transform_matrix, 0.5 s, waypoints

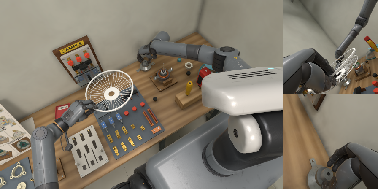R 725 -186 63, 0 -1 -100, 82 57 -1, 33, tips 17 22 124, 26 73 124, 6 71 124, -13 42 58. L 491 209 229, 24 -64 -73, -25 68 -69, 0, tips 17 -42 123, 24 -54 124, 6 -51 124, -14 -43 57. Base. Camera 58 140 928, 47 -18 -87, -50 -86 -9
right matrix: -0.570 0.821 -0.002 0.725 0.821 0.570 -0.008 -0.186 -0.006 -0.007 -1.000 0.063; gripper: 0.033; thumb: 0.017 0.022 0.124; index: 0.026 0.073 0.124; middle: 0.006 0.071 0.124; ring: -0.013 0.042 0.058
left matrix: -0.939 -0.249 0.240 0.491 -0.345 0.683 -0.643 0.209 -0.004 -0.686 -0.727 0.229; gripper: 0.000; thumb: 0.017 -0.042 0.123; index: 0.024 -0.054 0.124; middle: 0.006 -0.051 0.124; ring: -0.014 -0.043 0.057
base: 0.000 0.000 0.000

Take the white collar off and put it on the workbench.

right matrix: -0.559 0.829 0.000 0.708 0.829 0.559 -0.007 -0.234 -0.006 -0.004 -1.000 0.103; gripper: 0.053; thumb: 0.017 0.012 0.124; index: 0.027 0.082 0.124; middle: 0.006 0.081 0.124; ring: -0.013 0.040 0.065
left matrix: -0.941 -0.249 0.231 0.490 -0.340 0.688 -0.641 0.209 0.001 -0.682 -0.732 0.230; gripper: 0.001; thumb: 0.027 -0.088 0.091; index: 0.021 -0.022 0.102; middle: 0.006 -0.024 0.103
base: 0.000 0.000 -0.001
